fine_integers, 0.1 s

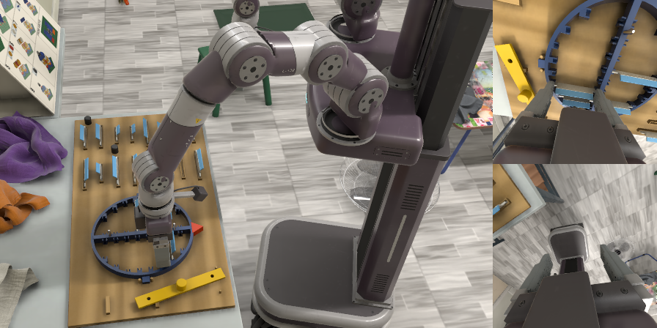R 332 -112 89, 0 0 -100, 0 -100 0, 94. L 416 449 40, -2 0 -100, 31 -95 0, 78. Base. Camera 182 1196 1072, 6 -70 -71, -99 -14 5
33163,-11184,8856,31401,2,-28,9400,41558,44860,4033,31015,4955,-372,7793,0,0,0

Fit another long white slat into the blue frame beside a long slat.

33139,-11197,8836,31410,1,-14,9400,41491,44826,4401,31014,4962,-353,7793,-6,1,-2
